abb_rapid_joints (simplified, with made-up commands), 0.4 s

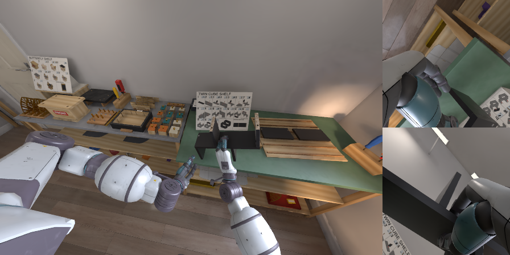R joints 2 18 -25 108 37 35 -60, 598 -90 209, 100 -9 1, 3 40 92, 9, tips 21 40 153, 25 69 154, 6 69 153. L joints 68 48 -112 134 -15 -71 -86, 484 69 132, 94 -35 -1, 1 0 100, 51, tips 21 -22 153, 30 -93 155, 6 -93 155. Torso joints 553. Base. Camera 131 13 755, 70 12 -71, 17 -99 0
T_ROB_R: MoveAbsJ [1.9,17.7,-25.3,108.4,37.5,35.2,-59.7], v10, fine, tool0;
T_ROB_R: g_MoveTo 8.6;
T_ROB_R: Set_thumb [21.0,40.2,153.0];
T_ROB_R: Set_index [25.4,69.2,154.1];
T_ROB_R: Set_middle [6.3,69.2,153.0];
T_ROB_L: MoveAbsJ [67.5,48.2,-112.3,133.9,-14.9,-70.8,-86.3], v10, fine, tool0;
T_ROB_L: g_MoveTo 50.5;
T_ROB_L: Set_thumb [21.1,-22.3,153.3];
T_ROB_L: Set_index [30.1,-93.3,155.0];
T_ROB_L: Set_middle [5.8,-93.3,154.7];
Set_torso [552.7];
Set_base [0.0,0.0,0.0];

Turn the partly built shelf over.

T_ROB_R: MoveAbsJ [1.6,21.3,-23.1,114.7,33.5,21.4,-67.5], v80, fine, tool0;
T_ROB_R: g_MoveTo 0.0;
T_ROB_R: Set_thumb [26.0,75.5,138.8];
T_ROB_R: Set_index [29.0,48.2,144.6];
T_ROB_R: Set_middle [6.4,62.2,149.5];
T_ROB_L: MoveAbsJ [67.4,48.2,-112.3,133.9,-15.0,-70.8,-86.2], v10, fine, tool0;
T_ROB_L: g_MoveTo 50.2;
T_ROB_L: Set_thumb [21.4,-23.0,153.4];
T_ROB_L: Set_index [30.2,-93.5,155.0];
T_ROB_L: Set_middle [5.8,-93.4,154.7];
Set_base [0.0,-0.1,0.0];
